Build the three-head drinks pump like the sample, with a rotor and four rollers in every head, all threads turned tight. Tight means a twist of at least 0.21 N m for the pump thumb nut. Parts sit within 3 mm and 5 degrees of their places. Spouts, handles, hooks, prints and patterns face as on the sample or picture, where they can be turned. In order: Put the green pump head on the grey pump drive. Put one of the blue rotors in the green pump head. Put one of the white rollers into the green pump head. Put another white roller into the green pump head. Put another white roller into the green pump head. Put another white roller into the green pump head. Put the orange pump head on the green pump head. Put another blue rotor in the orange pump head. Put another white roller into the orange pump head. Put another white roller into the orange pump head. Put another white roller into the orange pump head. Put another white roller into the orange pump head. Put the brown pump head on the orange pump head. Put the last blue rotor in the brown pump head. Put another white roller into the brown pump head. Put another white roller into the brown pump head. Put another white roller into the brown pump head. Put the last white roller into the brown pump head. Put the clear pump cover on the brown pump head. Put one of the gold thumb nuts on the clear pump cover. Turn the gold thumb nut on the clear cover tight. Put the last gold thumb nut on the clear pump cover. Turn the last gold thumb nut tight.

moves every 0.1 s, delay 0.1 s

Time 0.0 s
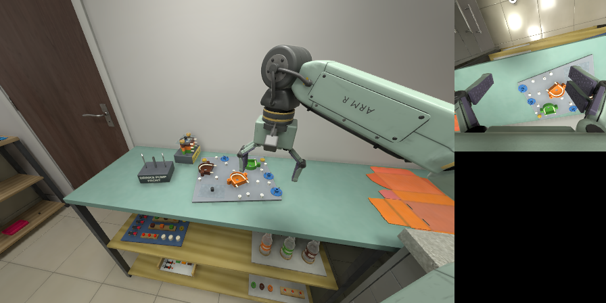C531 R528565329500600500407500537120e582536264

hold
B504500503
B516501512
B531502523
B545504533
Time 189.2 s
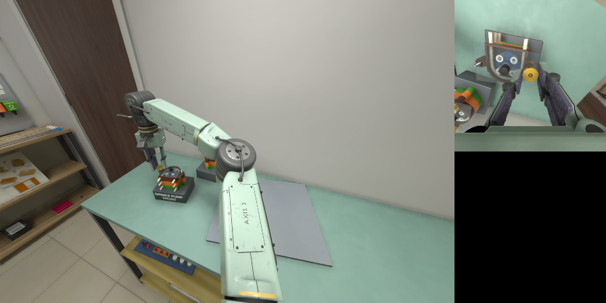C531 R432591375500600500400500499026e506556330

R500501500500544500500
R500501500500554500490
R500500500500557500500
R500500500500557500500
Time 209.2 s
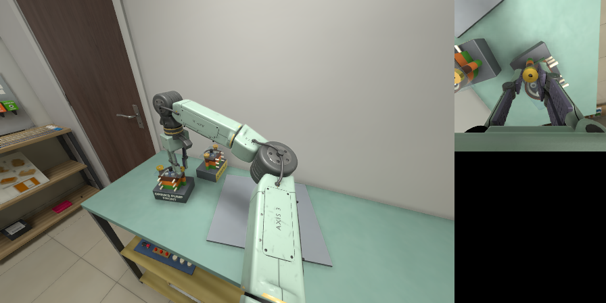C531 R455591371500600500431500427026e529557328

R500502500500555500500
R500502500500556500500
R500502500500556500500
R500502500500556500500e501487495
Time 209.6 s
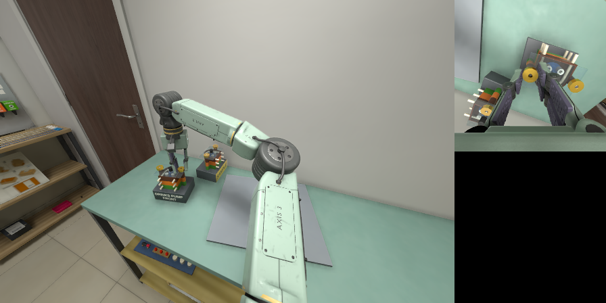C531 R455591371500600500400500498026e530554326

R500502500500557500500
R500502500500557500500
R500502500500556500500
R501502500500558500500
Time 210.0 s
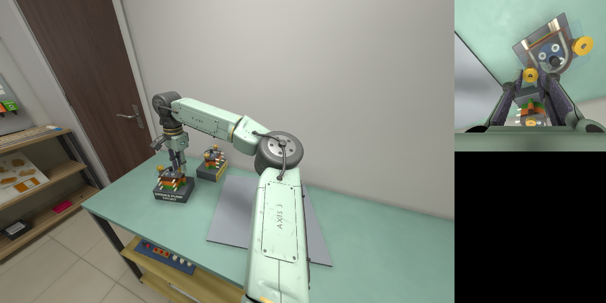C531 R455591371500600500431500573026e530549324

R501502500500557500500e501495497
R501502500500557500500e501500500
R501502500500556500500
R501502500500557500500e501501500
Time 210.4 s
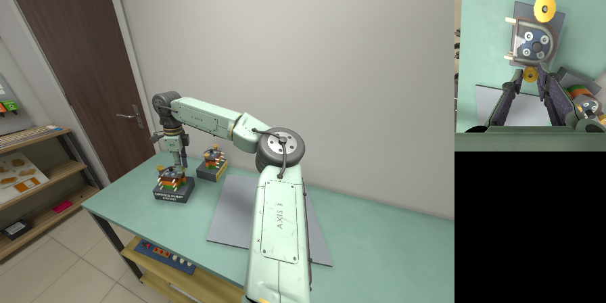C531 R455591371500600500508500600026e530546323

R501502500500557500500
R501502500500558500500e500498499
R501502500500558500500e501503501
R501502499499556500500
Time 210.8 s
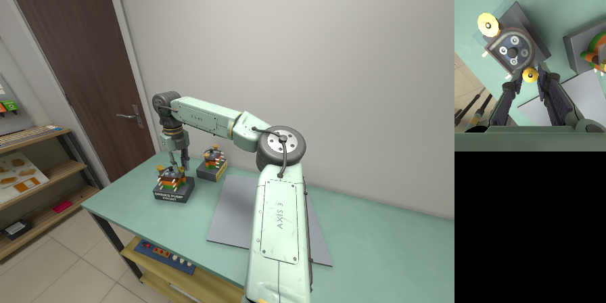C531 R455591371500600500580500561026e530545323

R501502499499557500500e500503502
R501502499500556500500
R500502499500557500500e500499500
R500502499500557500500e501504502
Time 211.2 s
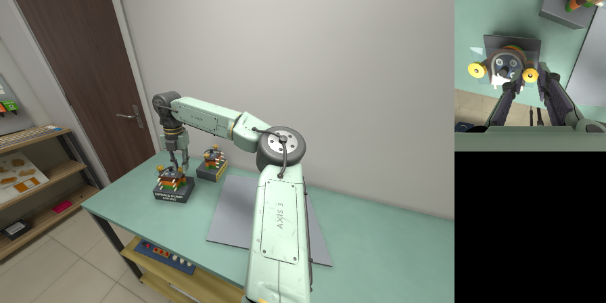C531 R455591371500600501598500482026e530545323

R500502499499557500500
R500502499499556500500e500503501
R500502499500556500500e501503501
R500502499500556500500
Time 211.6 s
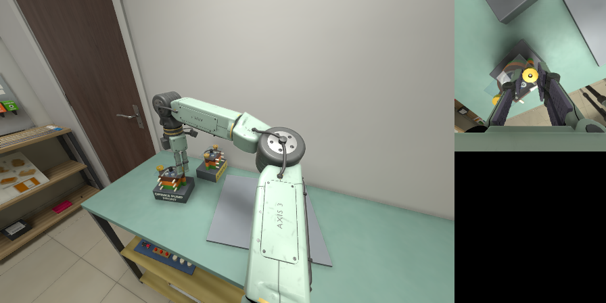C531 R455591371500600500552500415026e530546323

R500502499500557500500
R500502499500553500500
R500502500500534500500
hold
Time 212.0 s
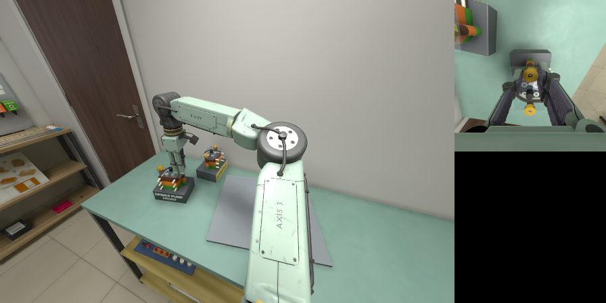C531 R455591371500600500478500403026e529542321

hold
hold
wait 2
R500502500500500500510
R500502500500500500508
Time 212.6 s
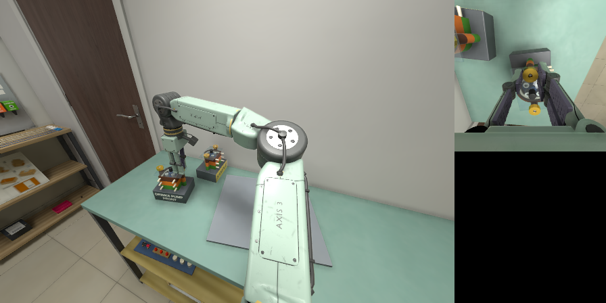C531 R455591371500600500473500404026e529541321

hold
hold
R500499500500498500500
R500499500500479500500
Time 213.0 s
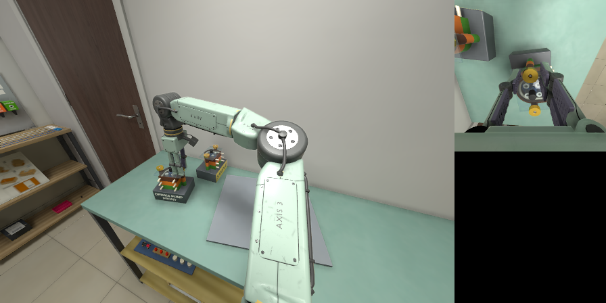C531 R455592371500600500473500404034e529542321

R500500500500457500500
R500501500500447500500
R499501500500444500500
R500500499500445500500
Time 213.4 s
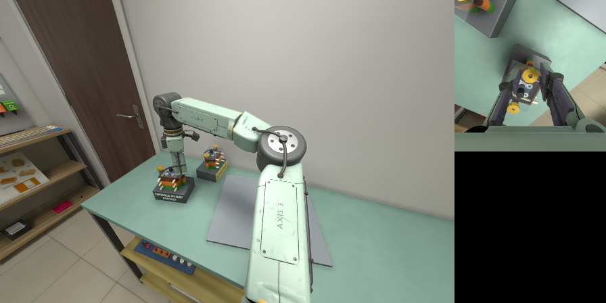C531 R455592371500600500534500406034e530545322

R500500500500444500500e501515506
R500500500500444500500
R500500500500444500500
R500500500500443500500
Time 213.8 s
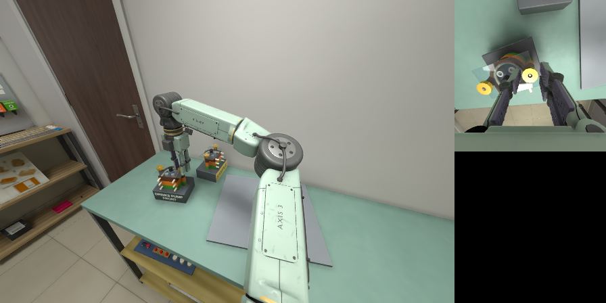C531 R455592371500600500593500462034e530551325

R500500500500443500500
R500501500500443500500
R500500500500444500500
R500500500500444499500
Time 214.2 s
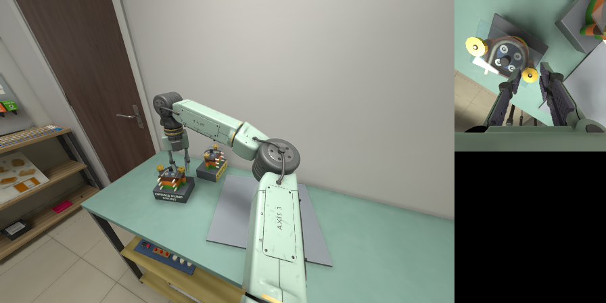C531 R455592371500600500590500544034e530555327

R500500500501444500500e501498499
R500500500500443500500
R500500500500443500500
R499500500500444500500e500498499
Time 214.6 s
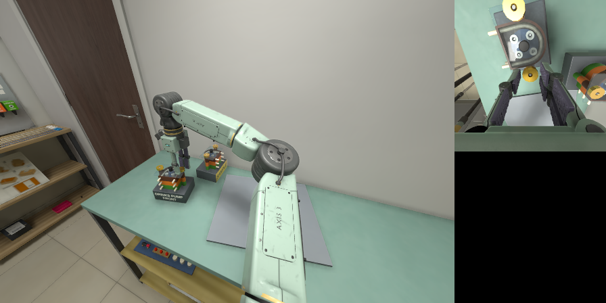C531 R455591371500600500527500596034e530556327

R500500500500444500500
R501499500500445500500
R500501500500444500500e500503501
R500501500500443500500e501494498
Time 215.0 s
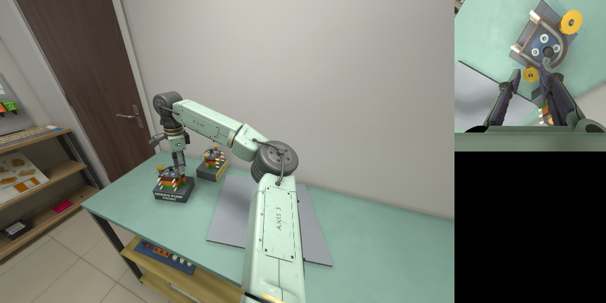C531 R455591371500600500447500585034e529556327

R500500500500444500500
R500499500500444500500
R500500500500446500484e500497499
R500500500500465500500e501490496
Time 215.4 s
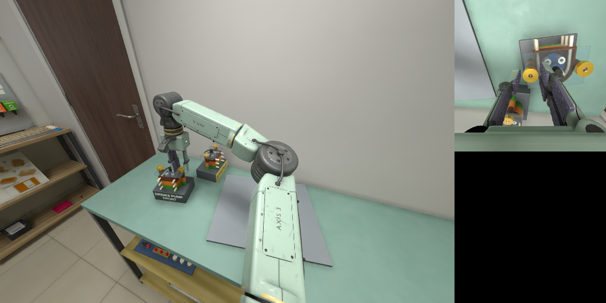C531 R455591371500600500402500518034e529557327

R500499500
R500500500500498500500
R500500500500503500500
R500500500500521500500
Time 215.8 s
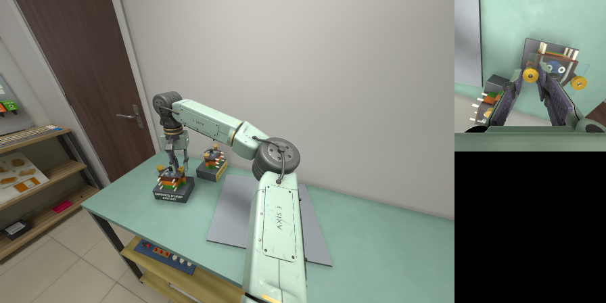C531 R455591371500600500400500497026e530554326

R500500500500542500500
R500500500500553500500
R500500500500557500500
R500500500500556500500
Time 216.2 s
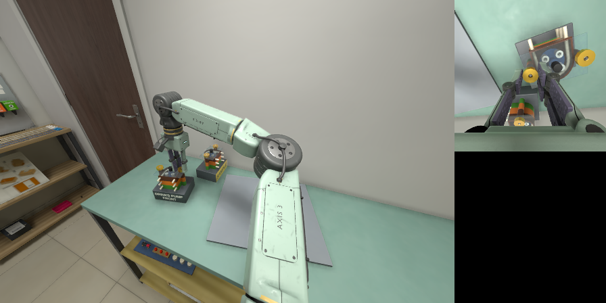C531 R455591371500600500417500555026e530551325

R500500500500557500500
R500500500500555500500
R501500500500557500500e499492497
R501500500500557500500e500498500
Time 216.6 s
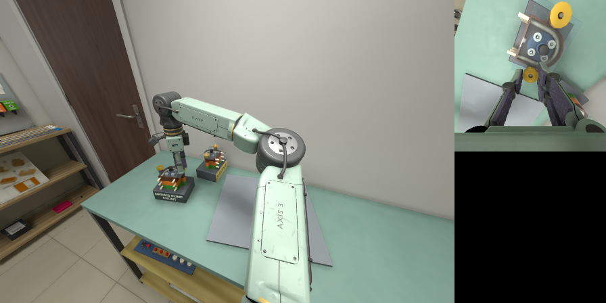C531 R455591371500600500486500599026e530547323

R501500500500556500500
R501500500500556500500e500500500
R501500500499556500500e499502501
R501500500499556500500e499502501
